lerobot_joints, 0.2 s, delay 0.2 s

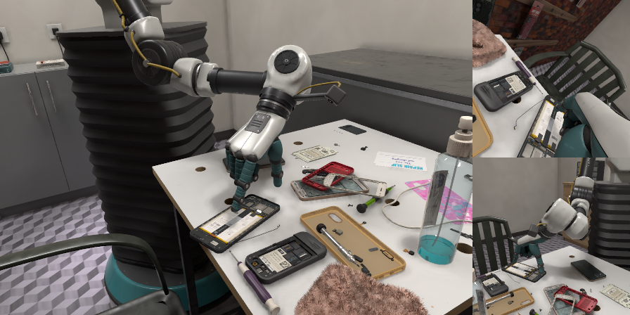R joints 26 9 64 -30 -101 107, 443 -422 49, -3 -5 -100, -41 -91 6, 71, tips 15 -12 123, 15 106 124, 6 44 74, -10 40 66, -21 39 60. Torso joints 358. Camera 578 -917 353, -30 86 -42, 95 30 -5
{"j1.pos": 25.6, "j2.pos": 9.1, "j3.pos": 63.7, "j4.pos": -30.0, "j5.pos": -101.4, "j6.pos": 107.3, "grip.pos": 74, "thumb_x.pos": 14.9, "thumb_y.pos": -11.8, "thumb_z.pos": 122.9, "index_x.pos": 15.4, "index_y.pos": 105.7, "index_z.pos": 123.7, "middle_x.pos": 6.2, "middle_y.pos": 43.6, "middle_z.pos": 74.0, "ring_x.pos": -9.8, "ring_y.pos": 39.8, "ring_z.pos": 66.2, "little_x.pos": -21.5, "little_y.pos": 39.3, "little_z.pos": 59.6, "t1.pos": 357.8}

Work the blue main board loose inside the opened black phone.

{"j1.pos": 22.0, "j2.pos": 8.2, "j3.pos": 68.1, "j4.pos": -32.2, "j5.pos": -97.8, "j6.pos": 112.3, "grip.pos": 41, "thumb_x.pos": 15.2, "thumb_y.pos": 11.8, "thumb_z.pos": 124.4, "index_x.pos": 15.5, "index_y.pos": 84.6, "index_z.pos": 125.3, "middle_x.pos": 6.2, "middle_y.pos": 43.7, "middle_z.pos": 73.9, "ring_x.pos": -9.9, "ring_y.pos": 39.7, "ring_z.pos": 66.1, "little_x.pos": -21.3, "little_y.pos": 39.4, "little_z.pos": 59.7, "t1.pos": 357.8}
